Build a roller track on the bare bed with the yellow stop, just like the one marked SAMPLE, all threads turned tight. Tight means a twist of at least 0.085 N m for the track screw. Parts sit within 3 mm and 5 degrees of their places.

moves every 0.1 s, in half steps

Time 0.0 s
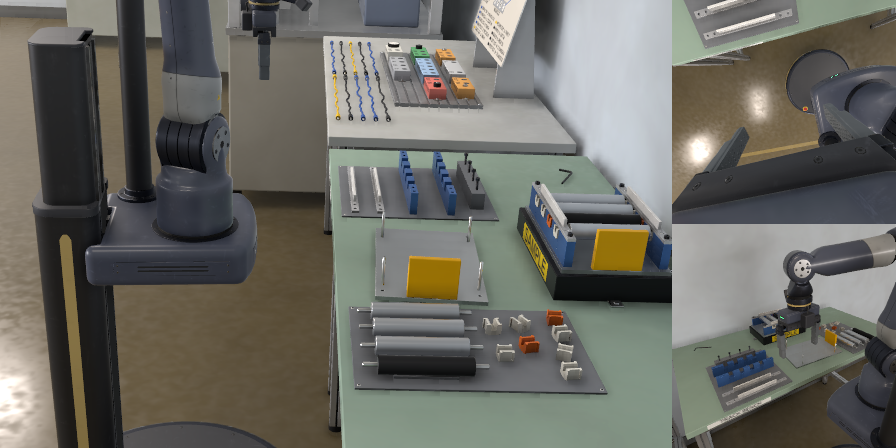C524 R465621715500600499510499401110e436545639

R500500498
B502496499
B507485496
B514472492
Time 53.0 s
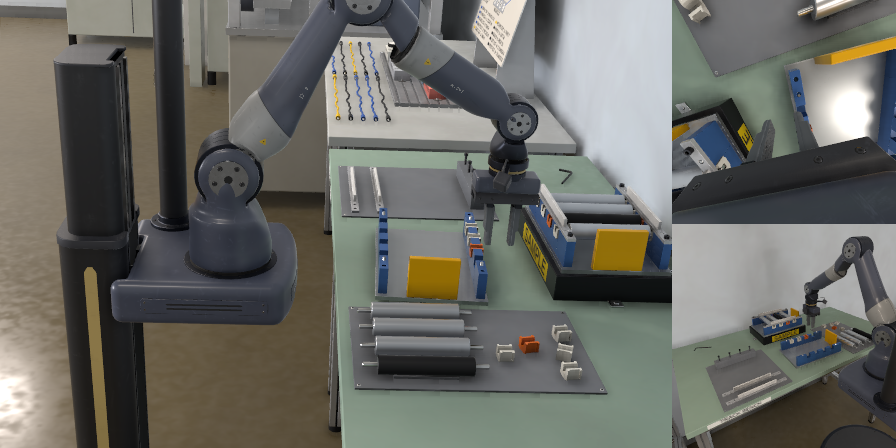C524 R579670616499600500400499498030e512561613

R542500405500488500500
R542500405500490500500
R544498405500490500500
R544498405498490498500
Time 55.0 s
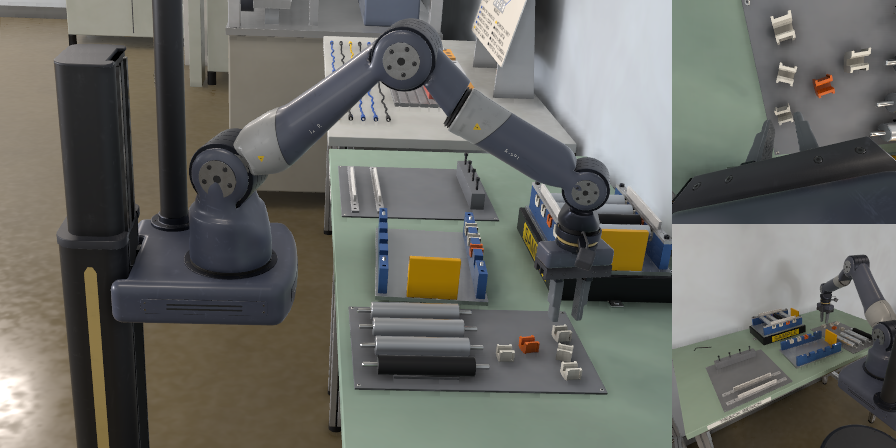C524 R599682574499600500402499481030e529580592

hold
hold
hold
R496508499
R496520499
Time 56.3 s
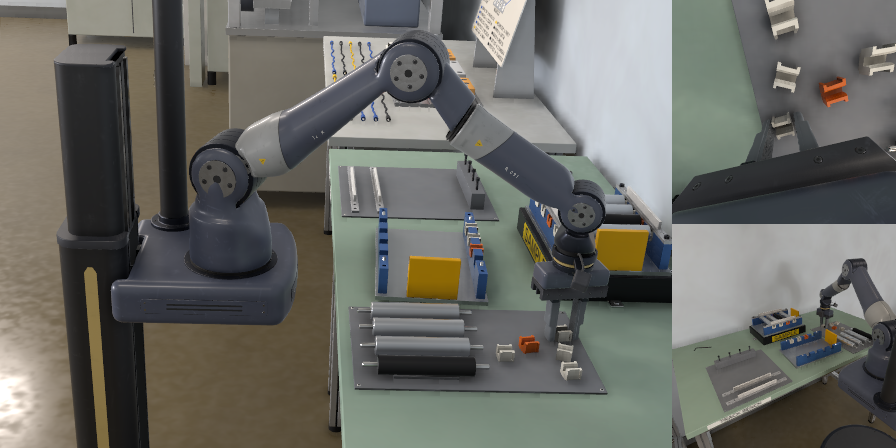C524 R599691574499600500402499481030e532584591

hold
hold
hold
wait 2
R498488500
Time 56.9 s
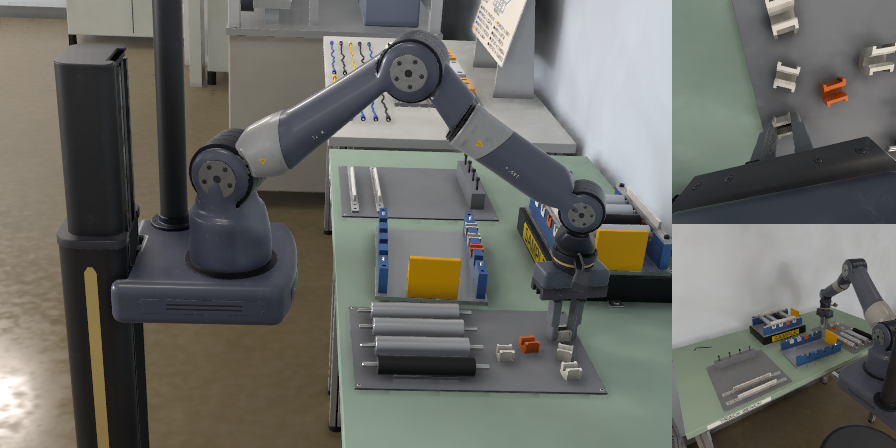C524 R599691574499600500402499481023e532584591

R498472500
R496448501
R493428507
R484420523500504500500
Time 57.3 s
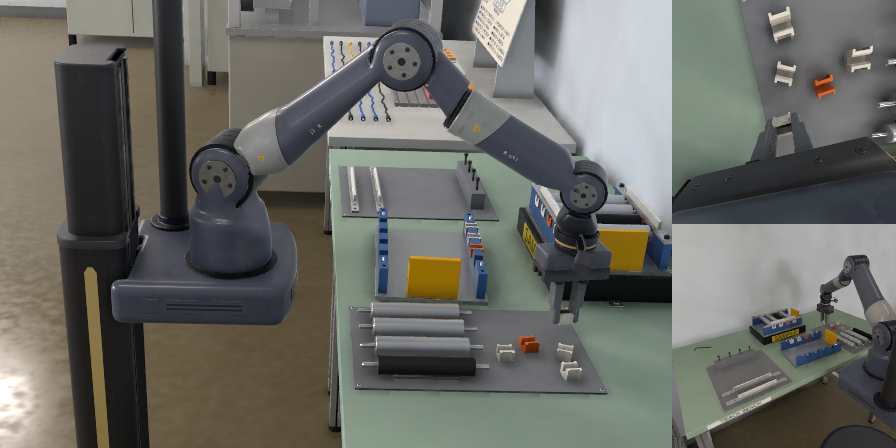C524 R598681574499600500402499481023e529579593

R473424541500506500500
R460444562500508500500
R449468578500510502500
R446486587500512502500
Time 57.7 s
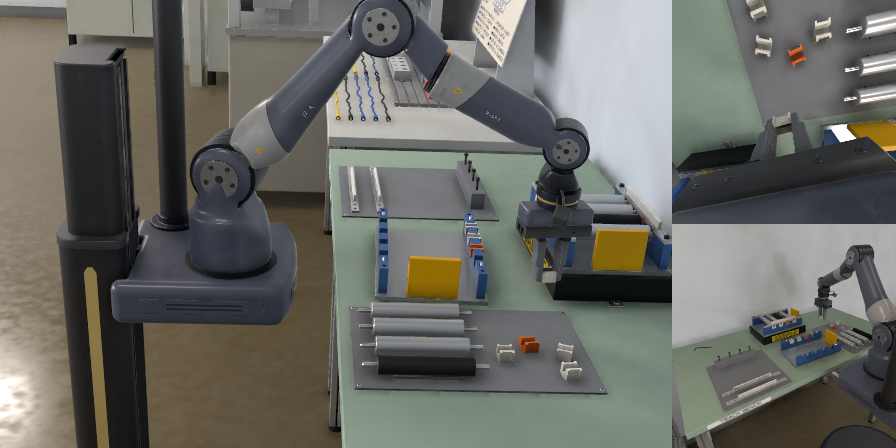C524 R591669587499600500401499487023e520568600

R444494587500512500500
R444498587500512500500
R443498589500514500500
R446500585502512500500
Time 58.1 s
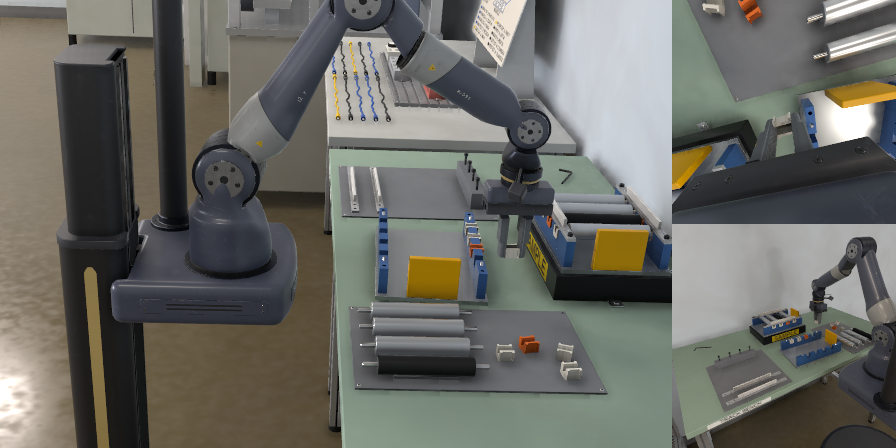C524 R579669606499600499400499497023e511560609

R451502578502510500500
R460514560500508502500
R472528539500506502500
R487532519502504500500
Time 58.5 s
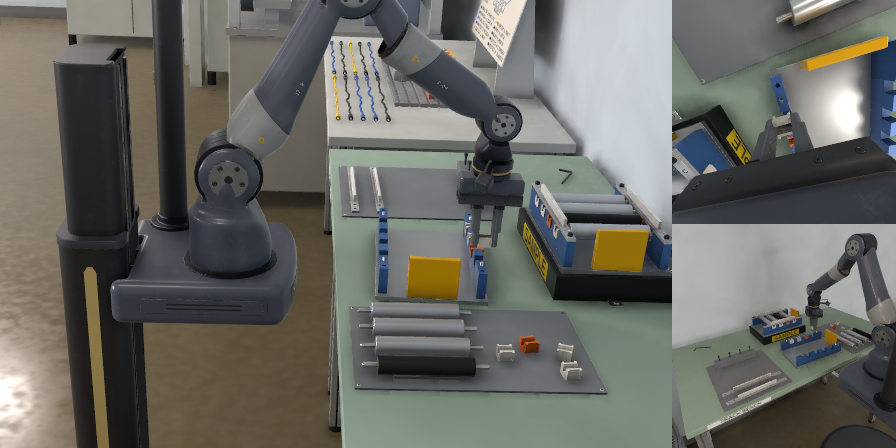C524 R571672619499600499400499503023e508558615

R495526507
R498514500
hold
hold
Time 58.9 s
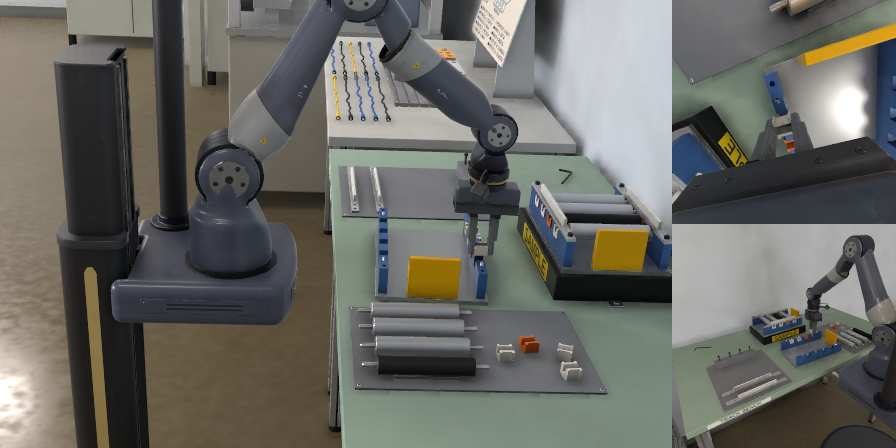C524 R570676620499600500400499504023e509559615

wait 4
R500500498
hold
hold
hold
R498504500
R498510500
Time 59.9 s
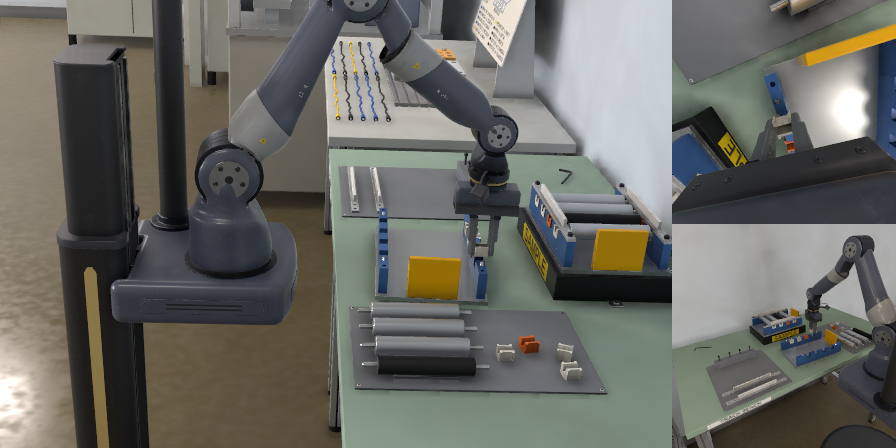C524 R571677620499600500400499504023e510560615

R498514498
R498514498
R498516498
R498518498
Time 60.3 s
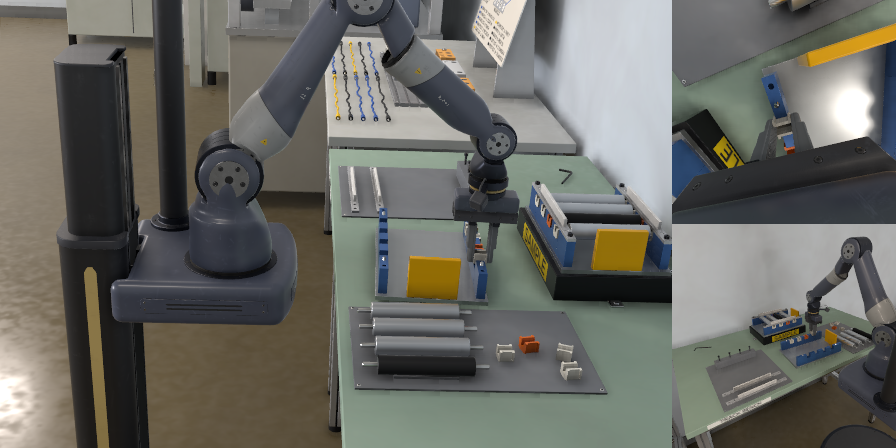C524 R570680620499600500400499504023e512561615

R500518498
R500516500
hold
hold
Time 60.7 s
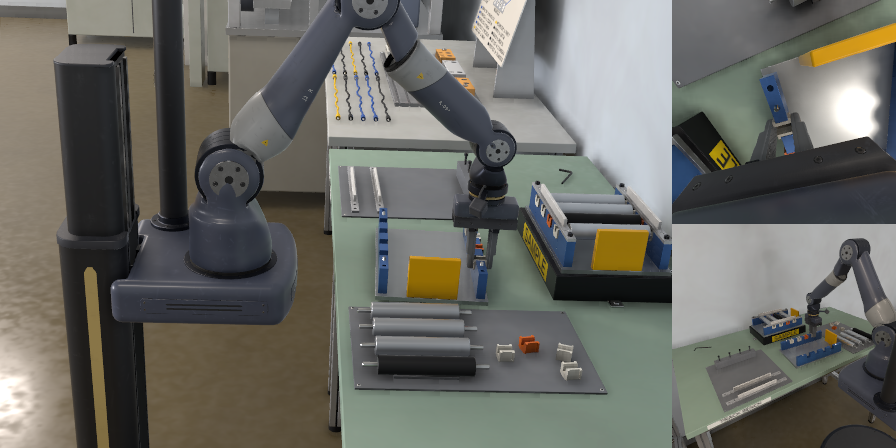C524 R571683620499600500400499504023e514562615

R498502498500502500510
R498502498500502500508
hold
hold
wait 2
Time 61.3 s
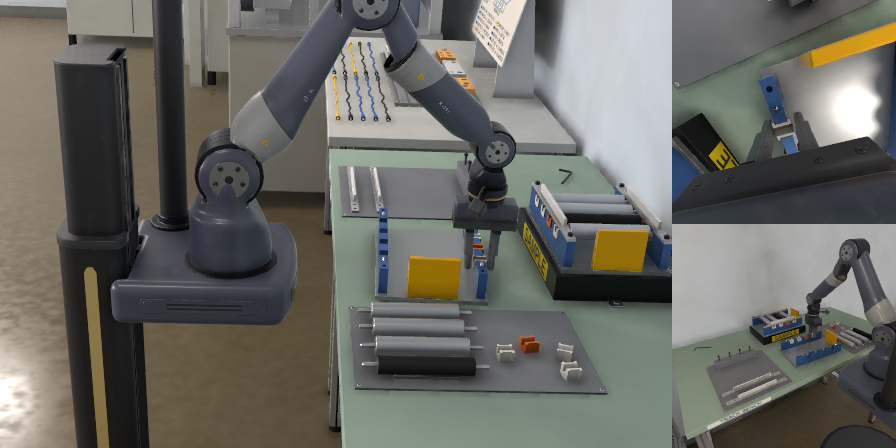C524 R571683620499600500400499504031e514562615

R498484500
R498468498
R498448490500498500500
R500440476
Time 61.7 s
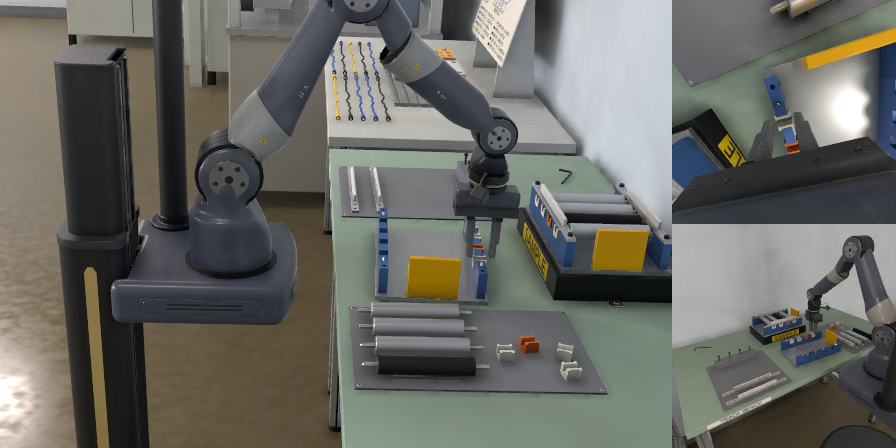C524 R571675619499600500400499504031e510560615

R503452447500498500500
R504474418500496500500
R505492400500496500500
R503498390500496500500
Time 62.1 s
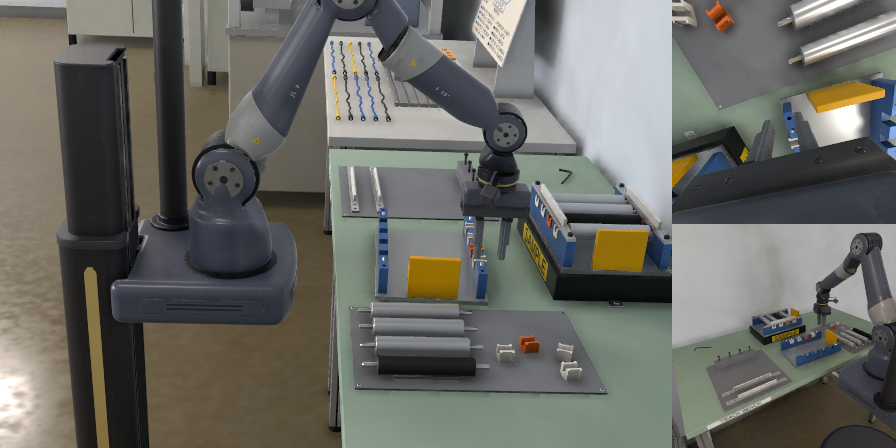C524 R571670601499600500400499501031e507558608

R502500386500494500500
R504498384498494500500
R504500386498494500500
R504500387500494500500
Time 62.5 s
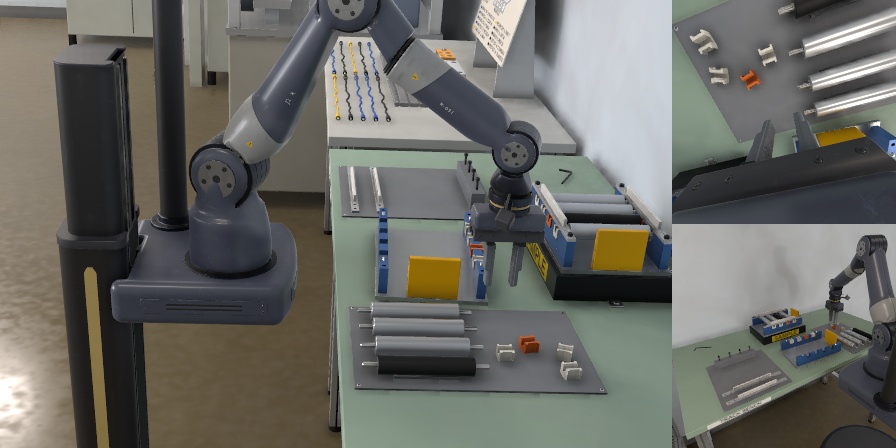C524 R572670576499600501400499497031e508560597

R503508392500496500500
R503518404498496500500
R502534429
R501546457498498498500
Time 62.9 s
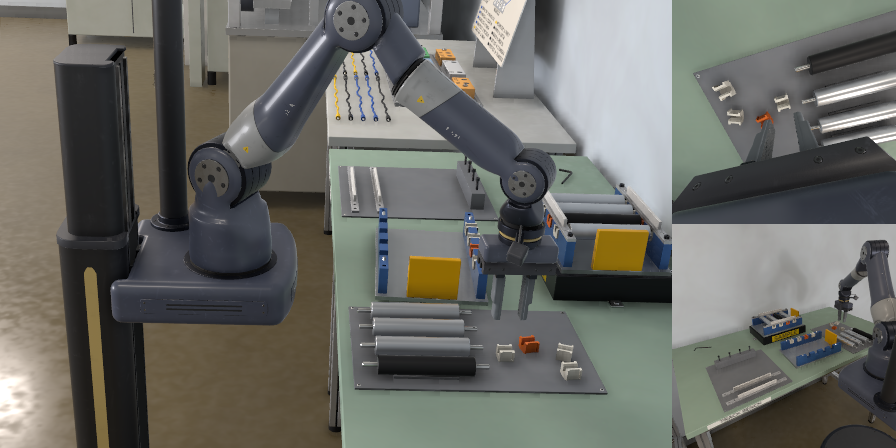C524 R573676558499600501400499494031e512565587

R499546482
R499534494
R498518500500500500500
hold
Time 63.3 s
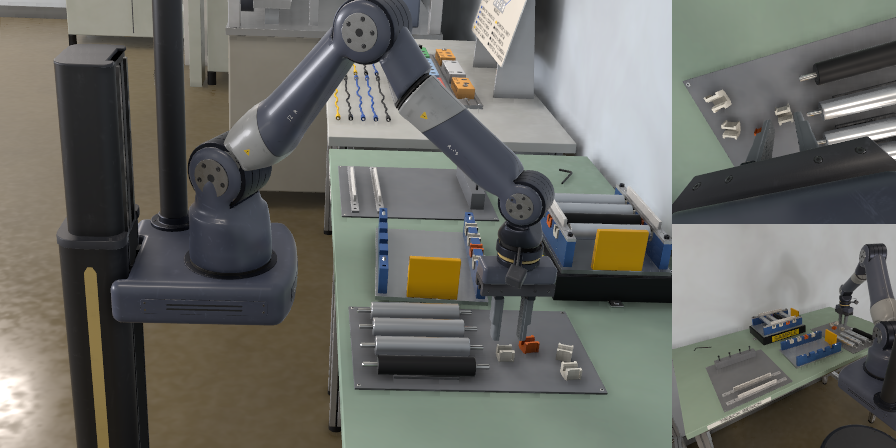C524 R573682557499600500400499493031e515569584

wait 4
R498498502
hold
hold
hold
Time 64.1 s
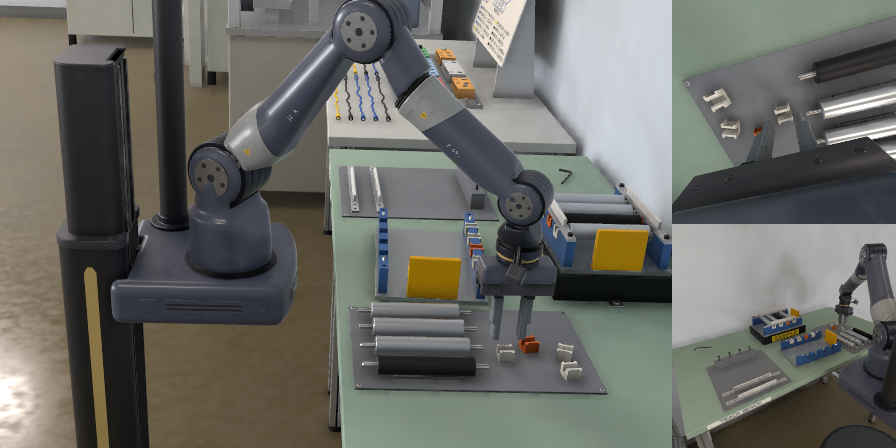C524 R573682557499600500400499494031e515568584

R498508500
R498520500
R498530498
R498536498
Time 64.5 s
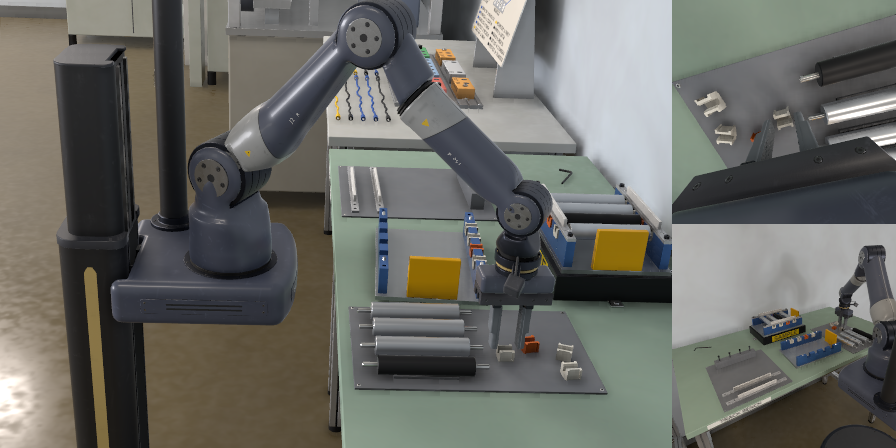C524 R573687557499600500400499494031e517570584

R500530500
R500522500
R500510500
R498502500
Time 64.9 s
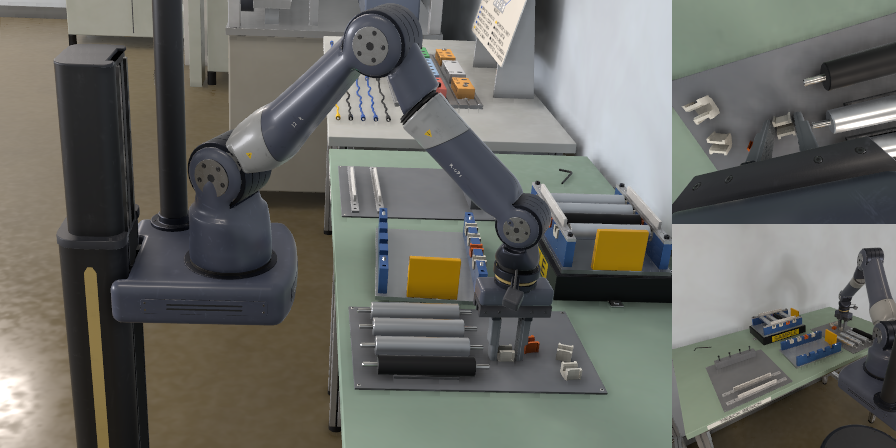C524 R573691557499600500400499494031e519573582

hold
R498498500500500500470
hold
hold
hold
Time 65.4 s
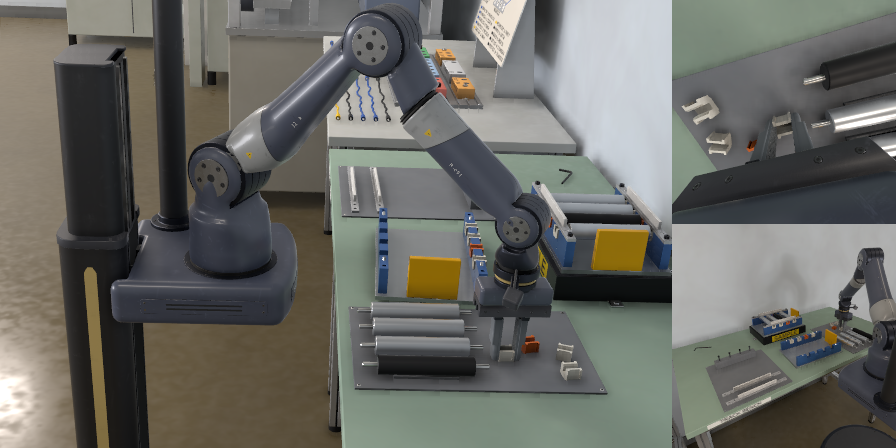C524 R573691557499600500400499494023e519573583

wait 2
R498486500
R498470500
R498446502
R495424509
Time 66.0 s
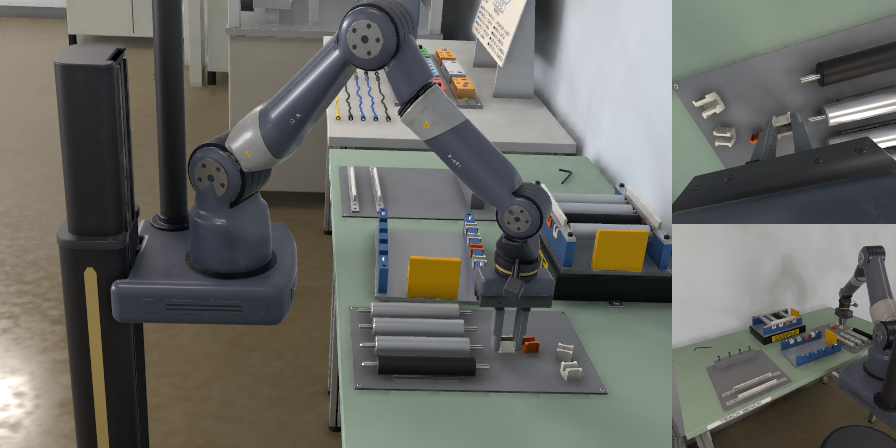C524 R573685557499600500400499494022e517570584

R486412527500502500500
R478416547
R468436569500502500500
R460462586
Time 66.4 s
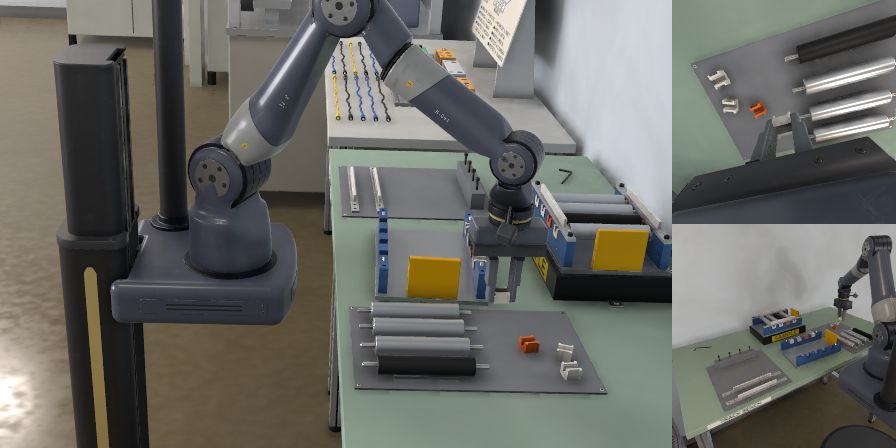C524 R569668567499600500400499495022e506559592

R458482595500502500500
R456494597
R456500597502504500500
R457500599
